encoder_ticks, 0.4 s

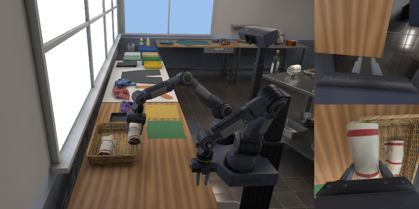R joints -14 53 7 57 -28 71 -64, 631 -79 146, 13 0 -99, 99 0 13, 69. L joints 78 6 60 119 -29 55 -93, 324 359 123, 0 0 -100, -100 0 0, 26. Torso joints 490. Base. Camera 613 1289 905, -8 -92 -39, -100 7 2
1890,2655,2123,2693,1726,2855,1319,69,2939,2112,2726,3403,1714,2673,994,26,490,0,0,2048

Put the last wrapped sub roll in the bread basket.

1940,2759,2124,2484,1726,2904,1214,66,2940,2112,2726,3403,1714,2673,994,26,490,0,0,2048
